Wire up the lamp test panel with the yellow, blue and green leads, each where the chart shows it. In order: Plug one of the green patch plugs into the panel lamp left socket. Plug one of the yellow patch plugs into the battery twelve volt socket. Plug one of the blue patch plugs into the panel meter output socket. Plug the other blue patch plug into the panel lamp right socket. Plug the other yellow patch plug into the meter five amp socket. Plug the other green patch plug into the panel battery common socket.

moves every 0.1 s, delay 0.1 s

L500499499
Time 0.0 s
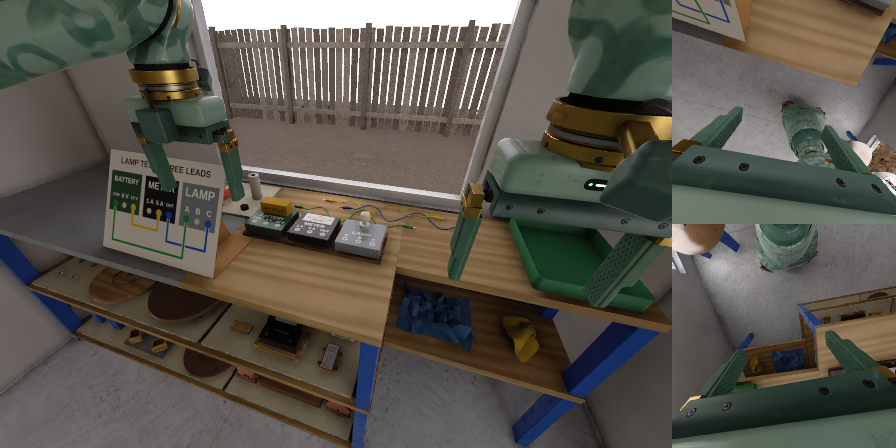C534 R547551295501600499403501526110e607502256 L452547339500600500596500473110e397514297 E515534

R502500502500502500500
R511500510501509501500
R528501523502521501500e512512498 L500500500
R551504536501536501500e519521497
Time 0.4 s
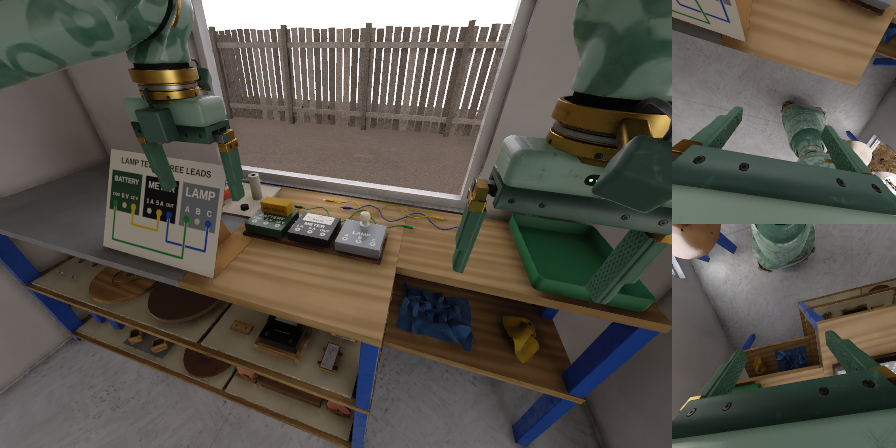C534 R550551298500600500407500535110e608503256 L452547339500600500596500473110e397514297 E515534

R576512542500550501500e524526493
R600522538499562499500e528530488
R624534524496572496500e530535484
R638546501493577492500e529536480
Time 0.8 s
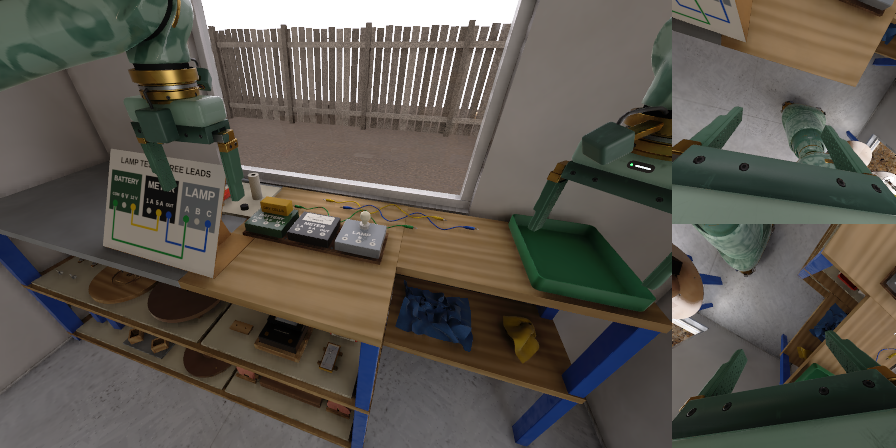C534 R586558315500600499461501592110e618514253 L452547339500600500596500473110e397515297 E515534

R644555473489579488500e528537476
R635556446486576485500e523535473
R619552425484571482500e520532472
R596542417484562481500e515526473
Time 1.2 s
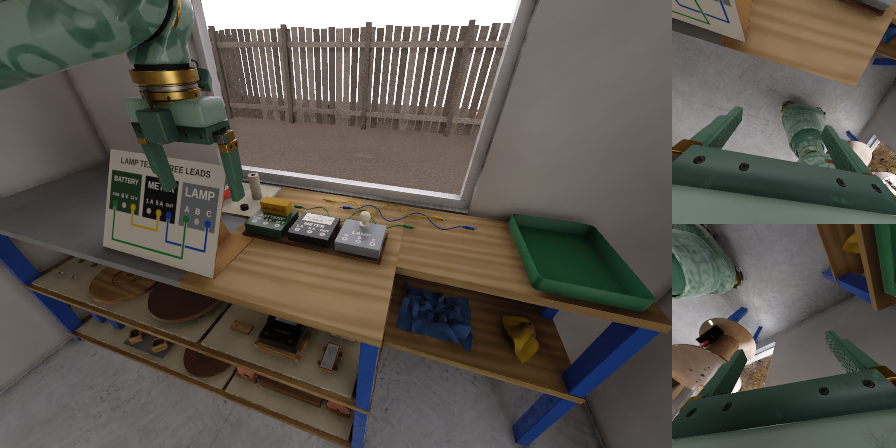C534 R645581300505597476569514571110e629530243 L452547339500600500596500473110e396515297 E515534

R572531420485550483500e512522476
R546518438488535487500
R525510461493520491500
R509503484497508495500
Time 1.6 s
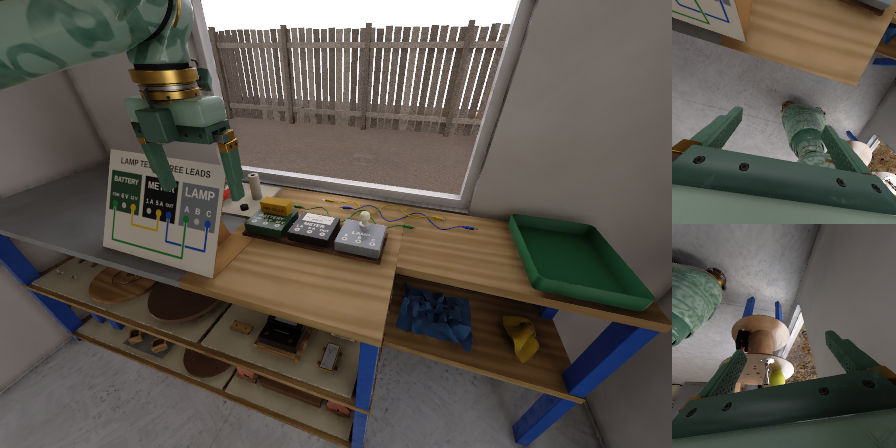C534 R672593271503589455599502510110e634539234 L452547339500600500596500473110e396514297 E515534

hold
hold
hold
hold
B501499505
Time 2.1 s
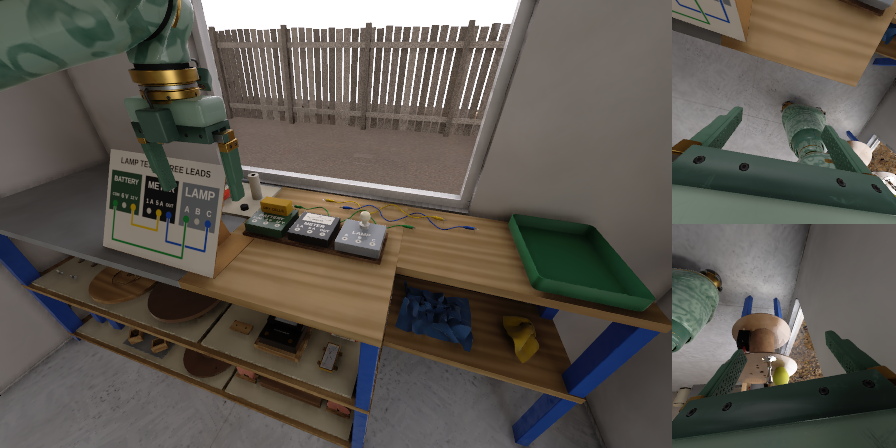C534 R674593269503588453600500507110e635539232 L452547339500600500596500473110e397514297 E515534

B504496514
B507494524
B510492533
B513489542
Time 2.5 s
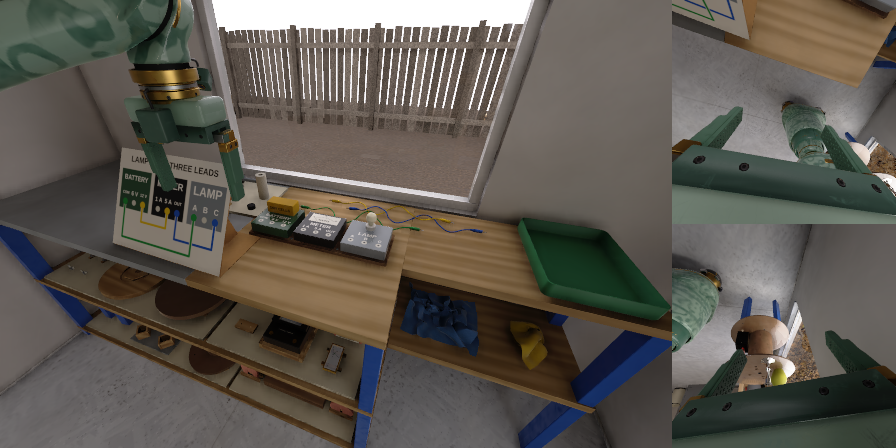C534 R674593269504588453600500507110e635539232 L452547339500600500596500473110e397514297 E515534

B516487551
B518486558
B520484564
B522483570
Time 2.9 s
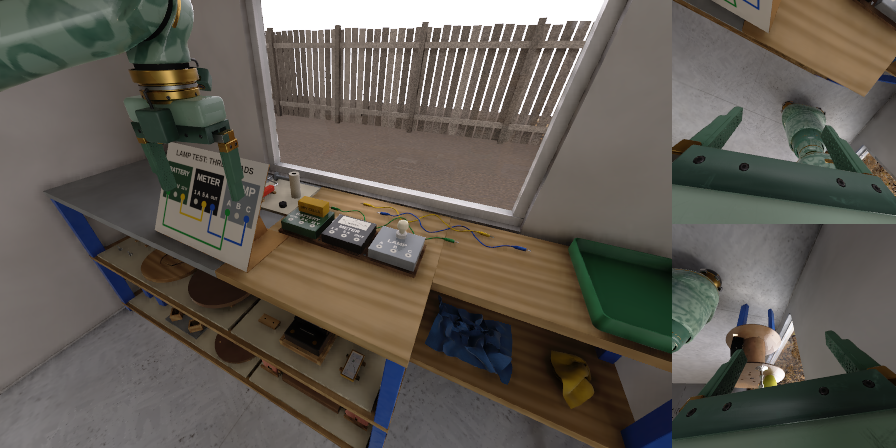C534 R673593269503588453600500507110e635539232 L452547339500600500596500473110e396514297 E515534

B523482574
B524481577
B525480580
B525481580
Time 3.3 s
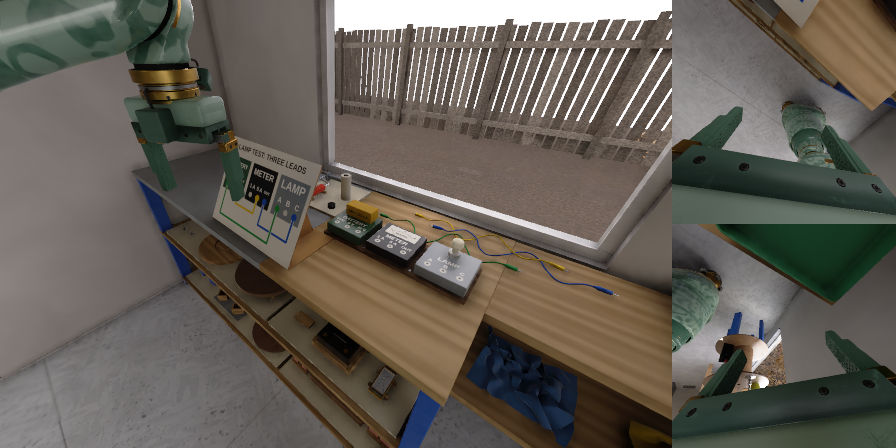C534 R674593269503588453600500507110e635539232 L452547339500600500596500473110e397514297 E515534

B525481579
B524481577
B523482575
B522483570
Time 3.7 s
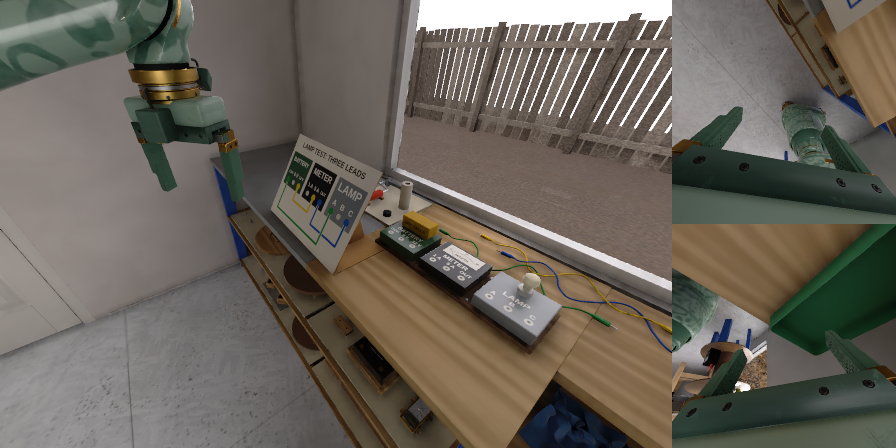C534 R674593269503588453600500507110e635539232 L452547339500600500596500473110e397514297 E515534

B520484565
B518486558
B516487551
R500499499 B513489543
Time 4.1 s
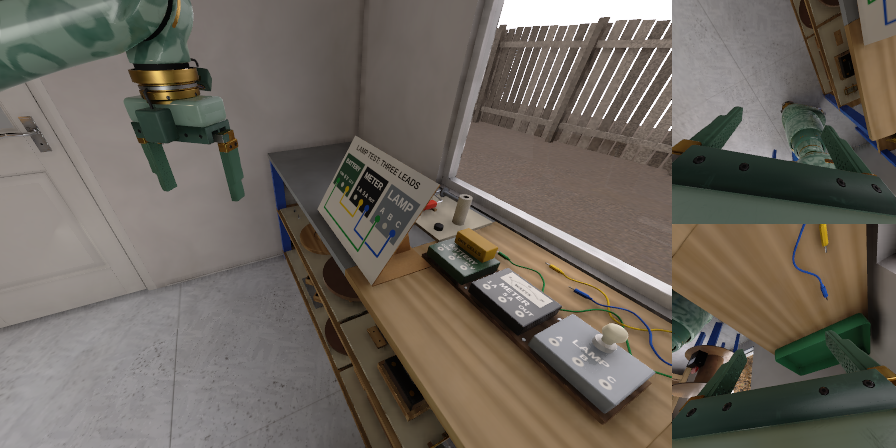C534 R673593269503588453600500507110e635539232 L452547339500600500596500473110e396514297 E515534

B510491535
B507494525
B505496515
hold
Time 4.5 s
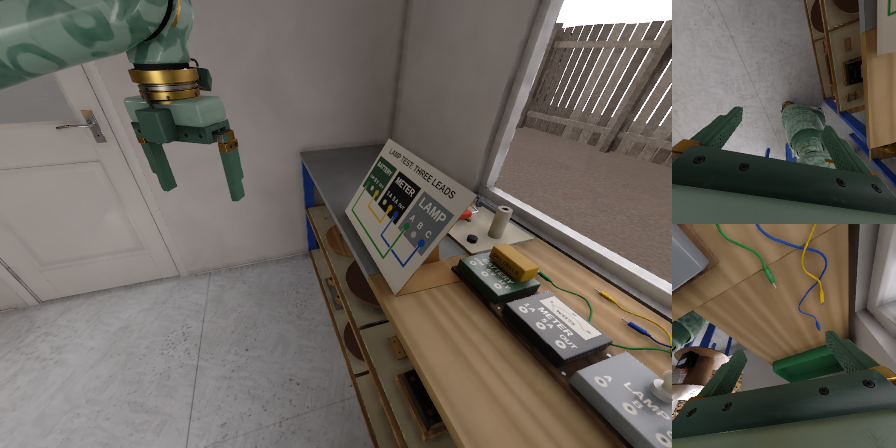C534 R674593269504588453600500507110e635539232 L452547339500600500596500473110e396514297 E515534

hold
hold
hold
hold
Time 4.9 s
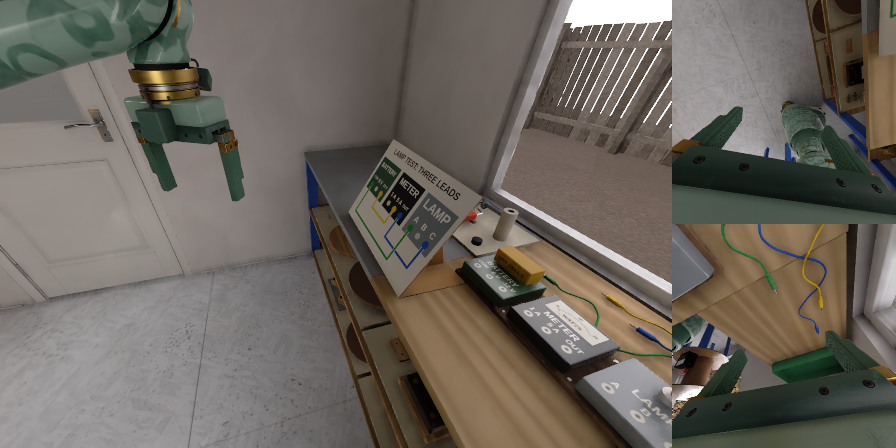C534 R674593269504588453600500507110e635539232 L452547339500600500596500473110e397514297 E515534

hold
E491501
E470503
E438506
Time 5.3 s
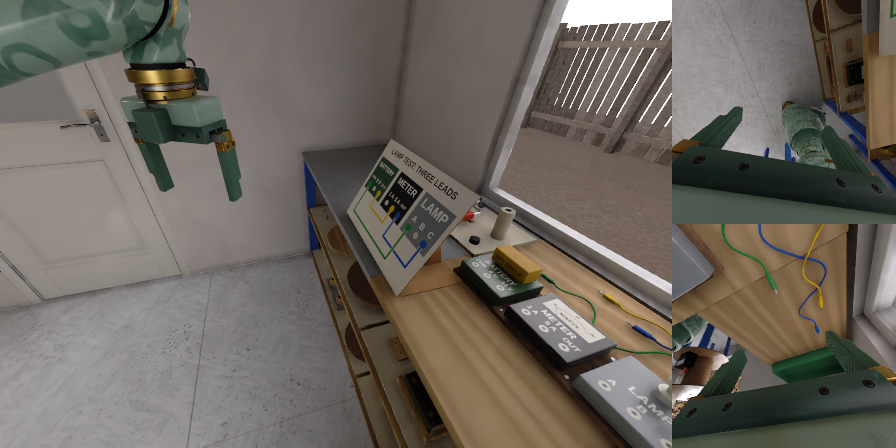C534 R673593272504588453600500509110e635539235 L450547338500600500597500475110e395514295 E514534

E405510
E378512
E360514
E354515
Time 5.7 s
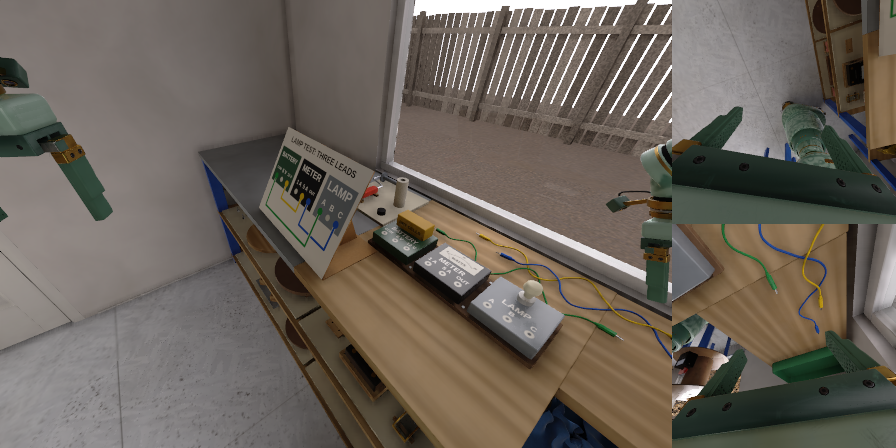C536 R641592337523588459588500548110e621538288 L411546308500600500599500516110e378513247 E491537

E360514
E378512
E406509
E441506
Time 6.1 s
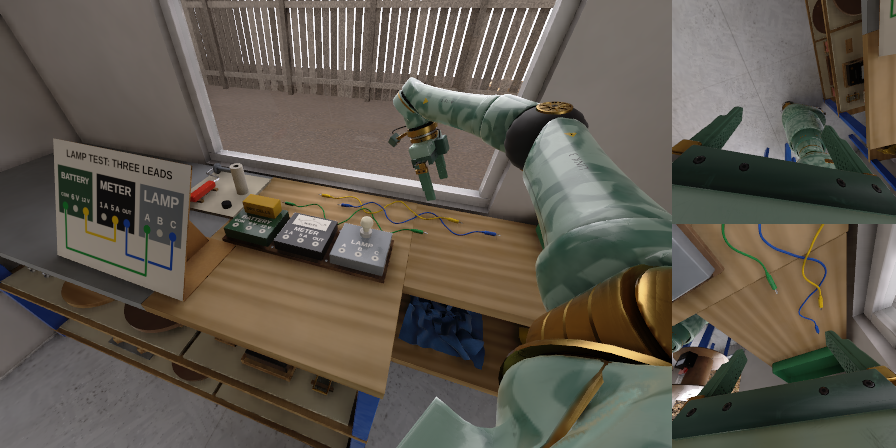C540 R557591396542588479546500589110e568537344 L382545245500600500573500568110e389512175 E457540

hold
hold
hold
hold
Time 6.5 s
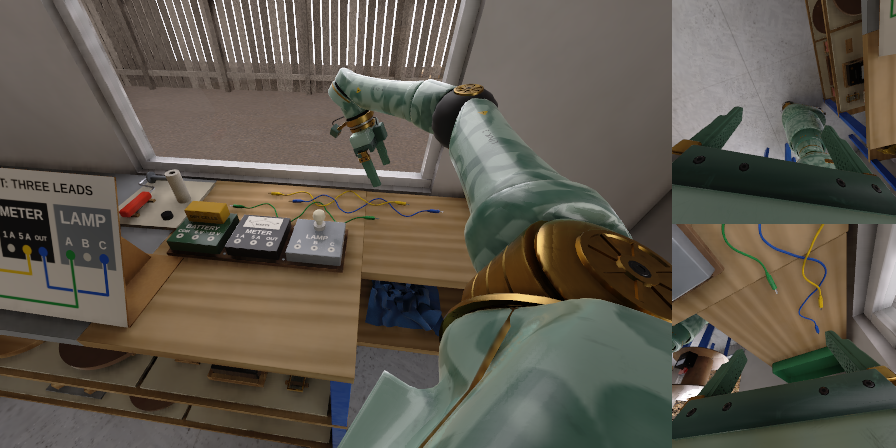C541 R532591403544588485532500595110e551537353 L381544227500600500562500578110e398512159 E448541

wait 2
R500498499500500500490
R499497498500499500460
R499500498500497501500
R499507498500496502467e504498500
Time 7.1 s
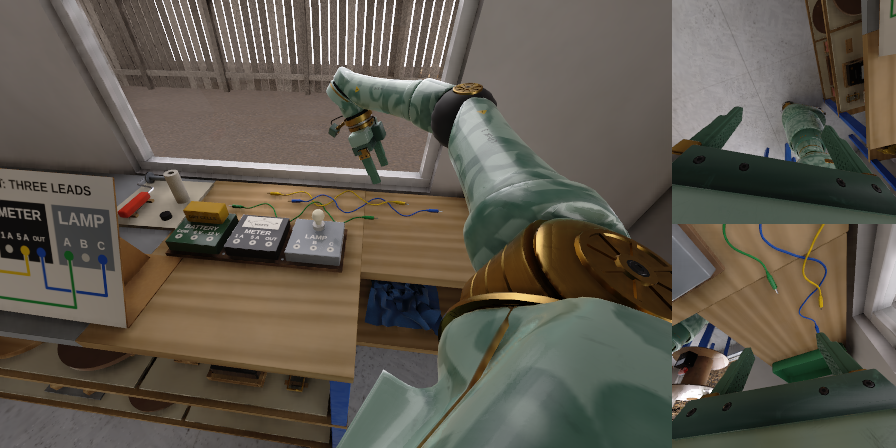C541 R531590403545588485531500595071e551537353 L381544227500600500562500578110e398512159 E448541

R498518500500496502500e503503499
R498528503501496503486e502510500
R498536504501495505500
R497538503502496506500
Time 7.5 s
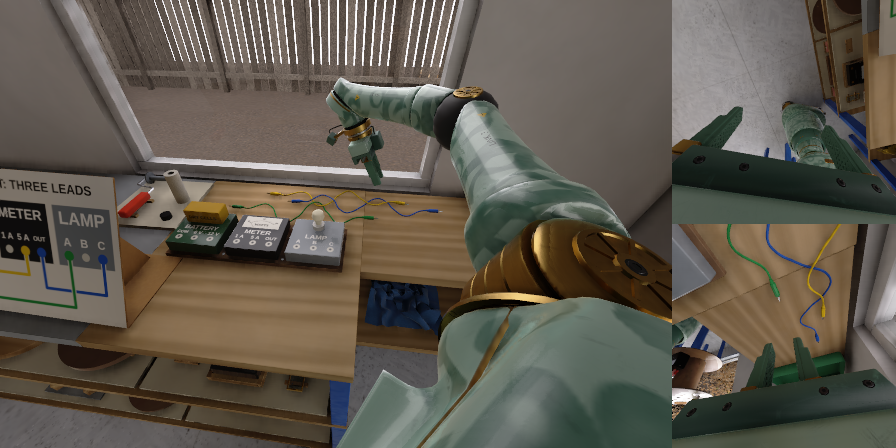C541 R531598403543590488525500597027e552539353 L381545227500600500562500578110e398512159 E448541

R497537500502497505500
R498531499502497504500
R499522499501498503500
R499512498
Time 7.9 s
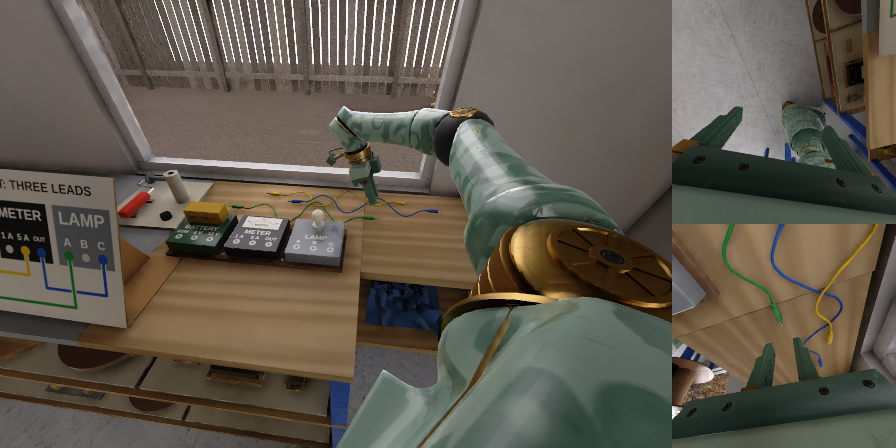C541 R529614403537593492520500598026e553546353 L381545227500600500562500578110e398512159 E448541

R499505498
R500501499
hold
hold
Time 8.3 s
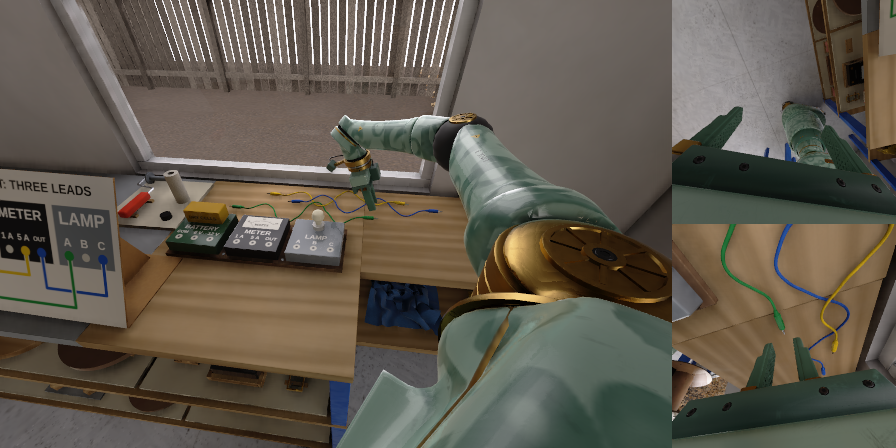C541 R529618403536593493519500598026e554547353 L381545227500600500562500578110e398512159 E448541

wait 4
R499502500501499501500
R498506500501498501500
R496512499500497500500
R495517499500496500500
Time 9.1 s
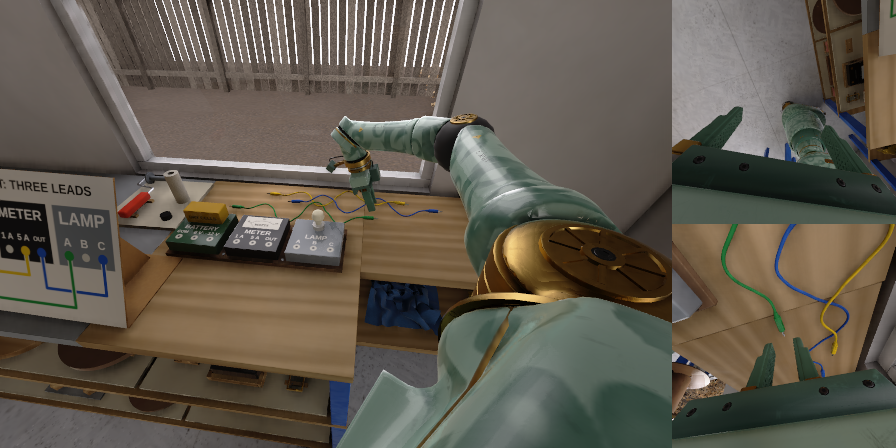C541 R528619403535594494518500598026e553548353 L381545227500600500562500578110e398512159 E448541

R496518500500496500500
R498516500
R499512500
R500509500
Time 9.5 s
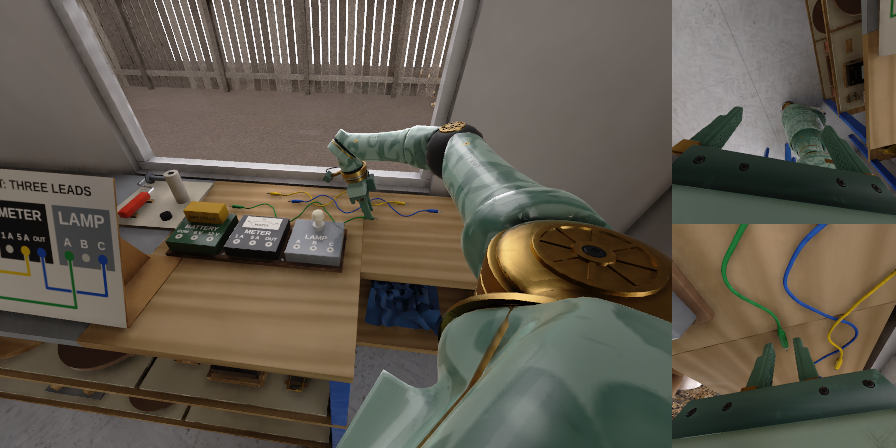C541 R527626403535593495513500599026e551551353 L381545227500600500562500578110e398512159 E448541

R500506500
R500503500
hold
hold
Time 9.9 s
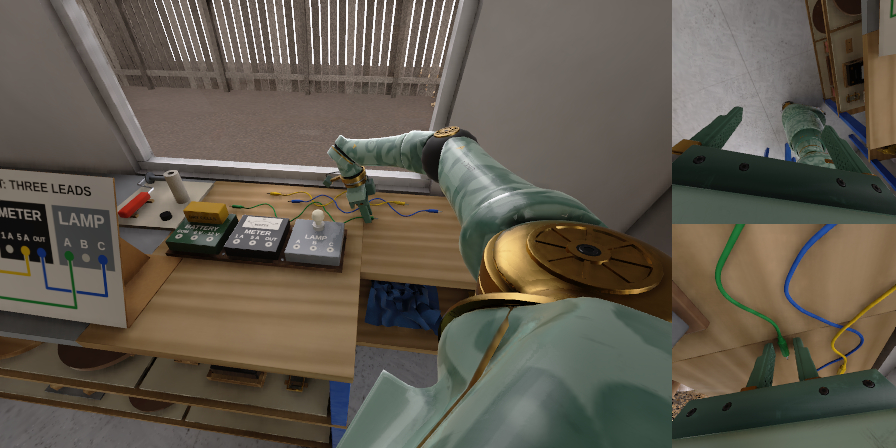C541 R527629403535593495513500599026e550552353 L381545227500600500562500578110e398512159 E448541

R501500499500500500474
hold
hold
hold
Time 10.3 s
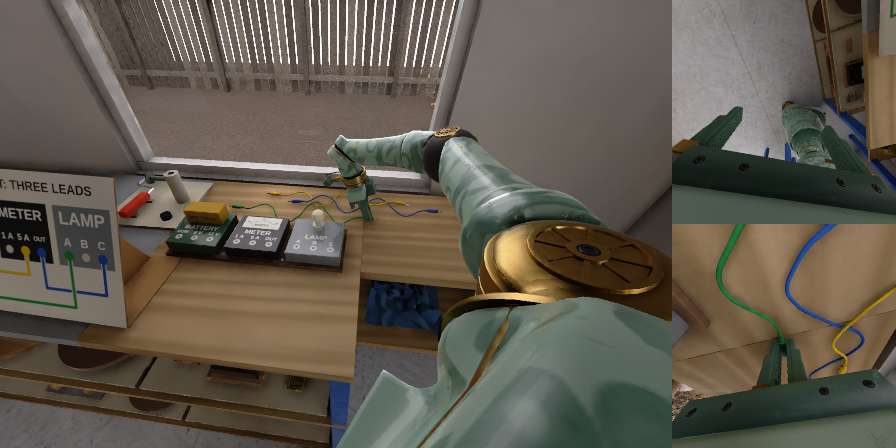C541 R527629403535593495513500599009e550552353 L381545227500600500562500578110e398512159 E448541

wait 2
R500498500
R500494500
R501488499500500501500
R503483496500501502500
R504481494500502505500
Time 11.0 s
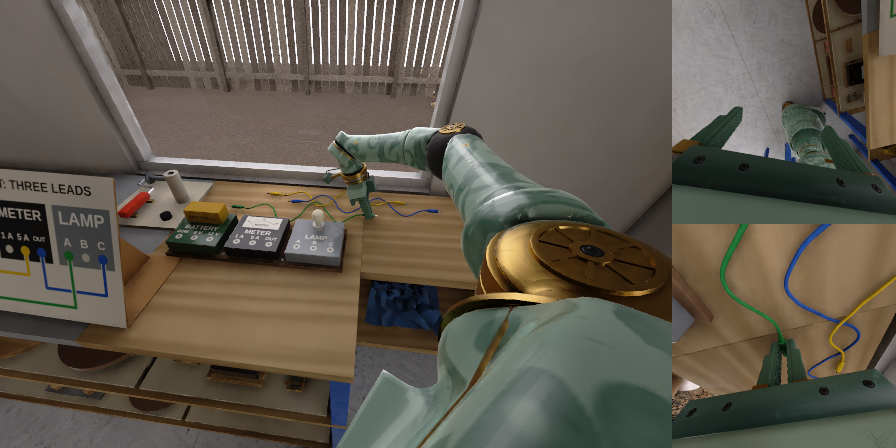C541 R527626402534594495513500599009e552551353 L381545227500600500562500578110e398512159 E448541

R503481493501503509500
R501485492501504512500
R499488492501505515500
R498491492502506517500
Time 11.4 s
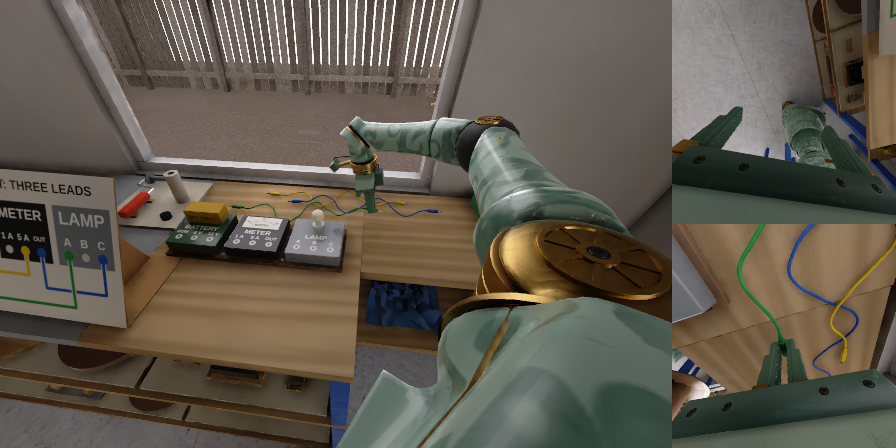C541 R528619399520598495518501598009e563547351 L381545227500600500562500578110e398512159 E448541

R497491492502506518500
R496491493502505517500
R495491493502505517500
R494492492502505517500
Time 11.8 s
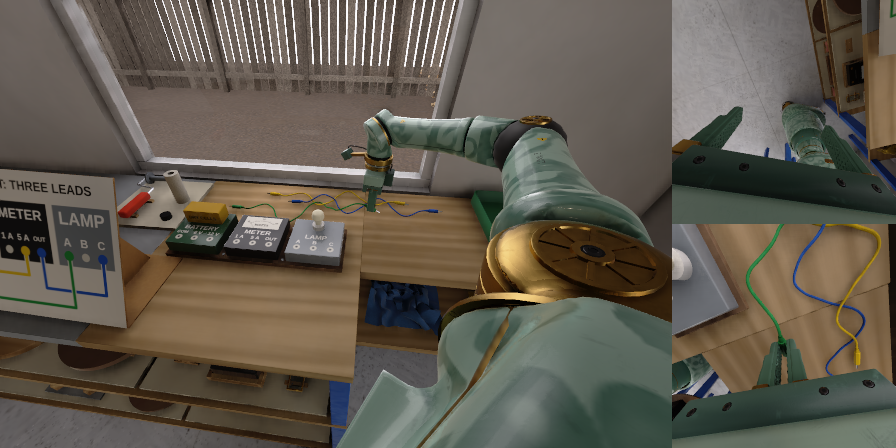C541 R526615396494600498526504596009e576546346 L381545227500600500562500578110e398512159 E448541

R494492492503504517500
R494491492503504517500
R493490491503504518500
R492491491504504518500
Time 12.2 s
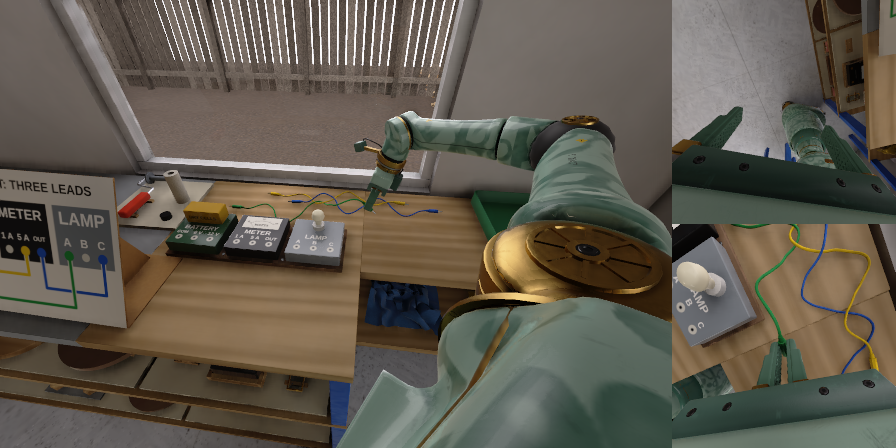C541 R523611393469595503531507595009e586544339 L381545227500600500562500578110e398512159 E448541

R492492491504504517500
R491492490505504516500e519502484
R490491490505504516500e518501482
R489491489505504517500e516502484
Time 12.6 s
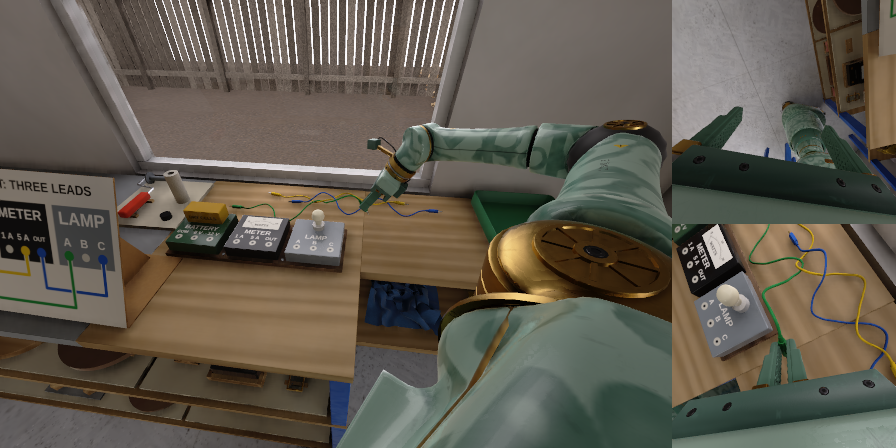C541 R519608388447584512535509593009e595542332 L381545227500600500562500578110e398512159 E448541

R489492489506503516500
R488490488507503516500
R488492487507504516500
R486492487508505515500
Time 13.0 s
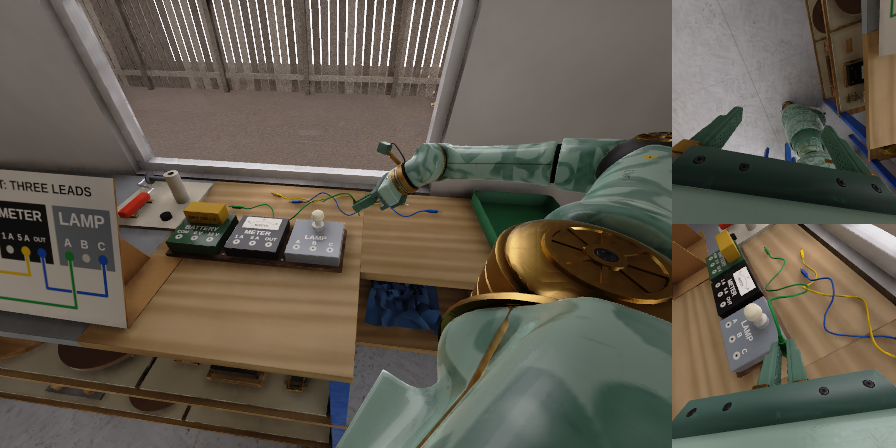C541 R513604383429567522538510592009e602544325 L381545227500600500562500578110e398512159 E448541

R484492487509505514500
R483492486509506513500
R483492486509506512500
R483493487508505510500
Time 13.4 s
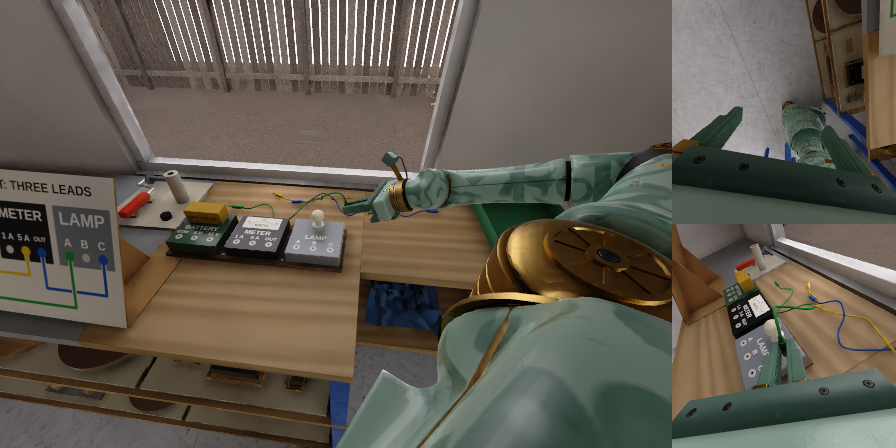C541 R506601377419545538545507589009e605543322 L381545227500600500562500578110e398512159 E448541

R484495488507505508500
R485497489507506506500
R483496489507509506500
R479497486508512506500
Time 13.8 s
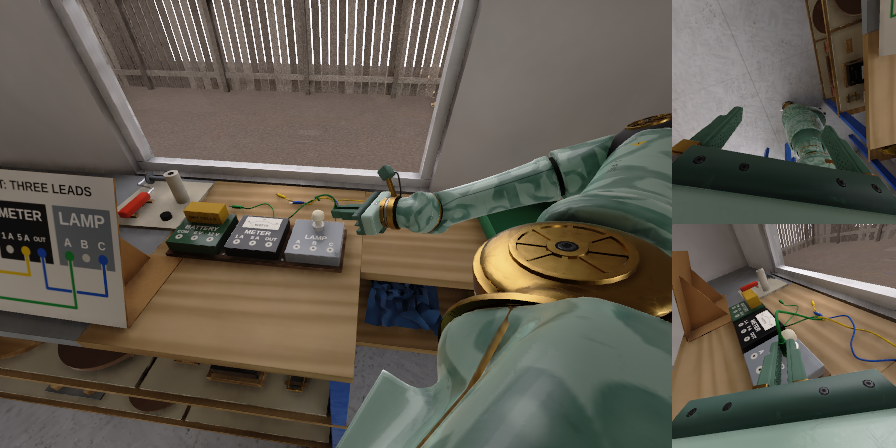C541 R500600372419534548552504585009e601539326 L381545227500600500562500578110e398512159 E448541

R478500486507514504500
R478501487505516502500
R480502490503517500500
R482504492502518499500
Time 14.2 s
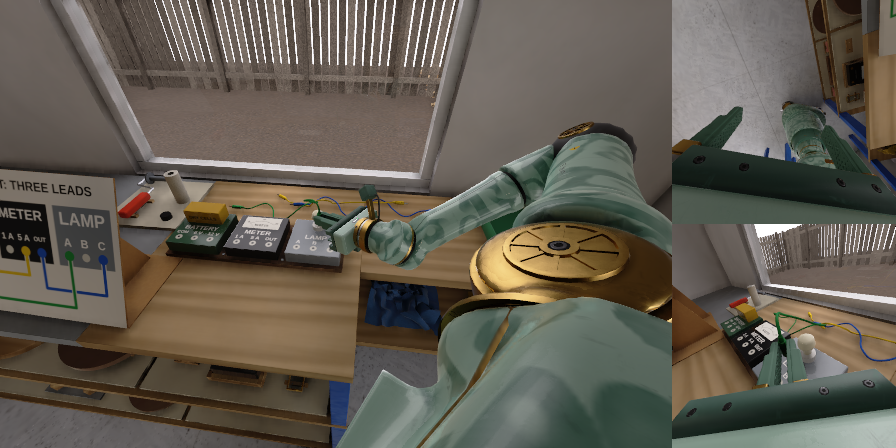C541 R489600366432526569571499570009e587547339 L381545227500600500562500578110e398512159 E448541

R483505494500518499500
R484506495499518499500
R486507497497517499500
R488507499496517499500
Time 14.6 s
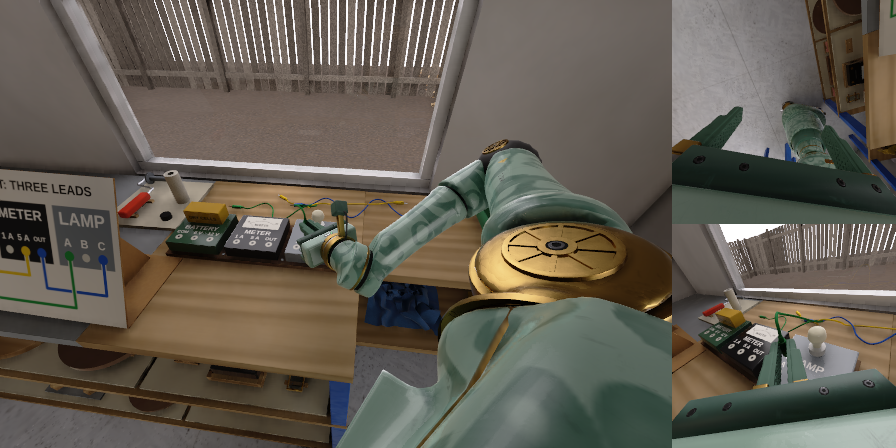C541 R483603364450528582585498552009e572555346 L381545227500600500562500578110e398512159 E448541

R489508500496515500500
R490508500496513500500
R493507501496510500500
R496505501497506500500
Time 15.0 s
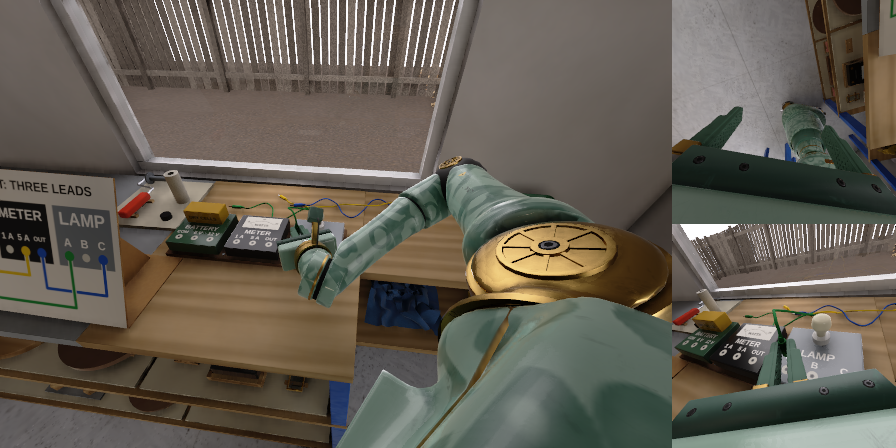C541 R478606364469534589594500533009e556564349 L381545227500600500562500578110e398512159 E448541

R498502500499503500500
hold
hold
R500501500
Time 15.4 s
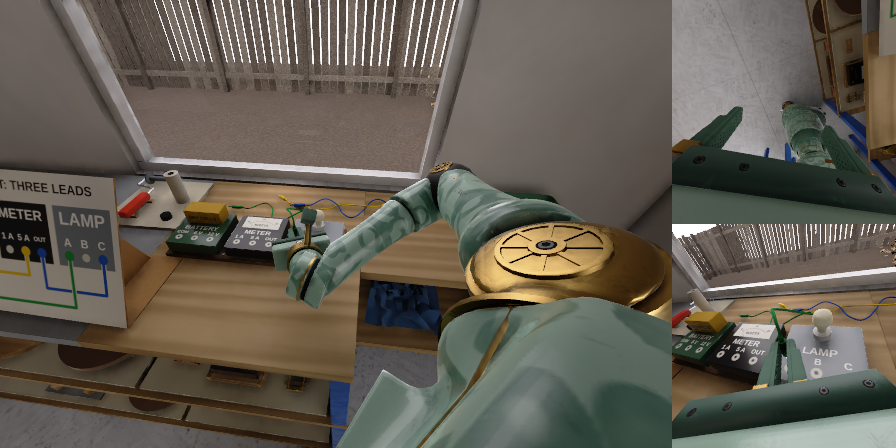C541 R478607364472535589596500530009e553566349 L381545227500600500562500578110e398512159 E448541

R500503499
R501506498501500500500
R501507498
R500507498
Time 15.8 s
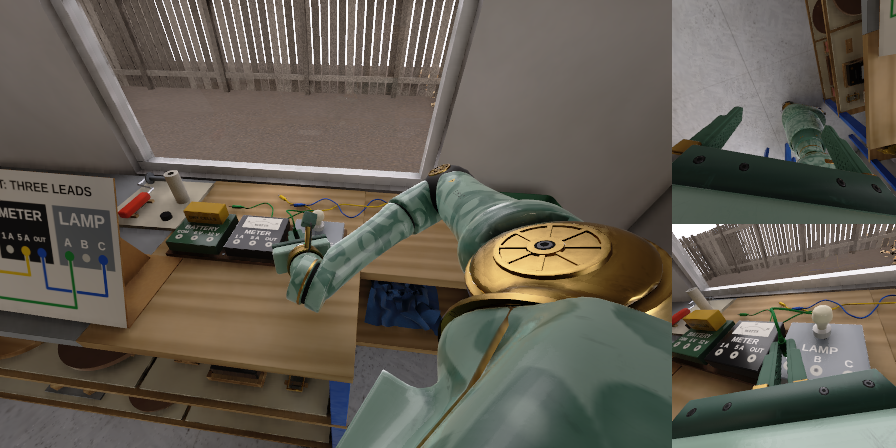C541 R478609364472534590596500529009e552567349 L381545227500600500562500578110e398512159 E448541

R500507498
R500507499
R500506500
R500505500
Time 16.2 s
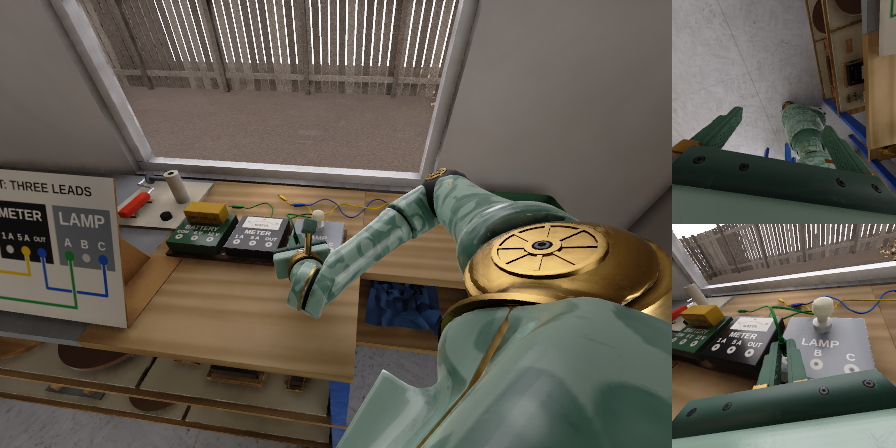C541 R477613363472534590596500530009e551569349 L381545227500600500562500578110e398512159 E448541

R501504500
R501503500500500500500
hold
hold
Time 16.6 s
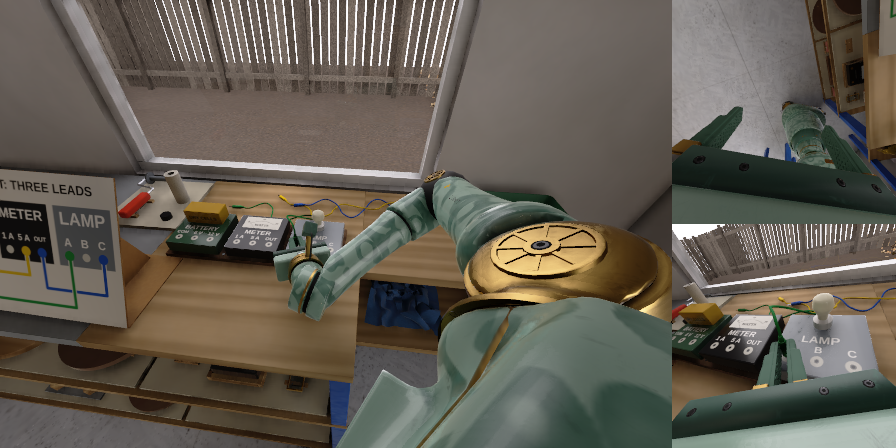C541 R477614363472534590596500530009e551570348 L381545227500600500562500578110e398512159 E448541

R501503501500500500500
R501505501
R501507501501500500500
R501510501
